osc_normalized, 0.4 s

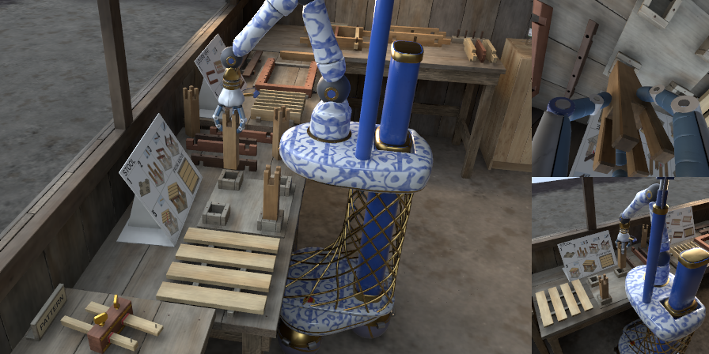R 405 50 982, 0 3 -100, 4 100 3, 42, tips 0 -21 144, 29 15 146, -29 16 146. Base. Camera 37 1700 1816, 12 -84 -53, -99 -16 3

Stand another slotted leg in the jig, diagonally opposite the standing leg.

[0.000, 0.058, -0.123, 0.002, -0.003, 0.039, 0.62, 0.000, -0.008, 0.004, -0.006, 0.005, 0.000, 0.000, 0.000, 0.000, 0.000, 0.000, 0.000]
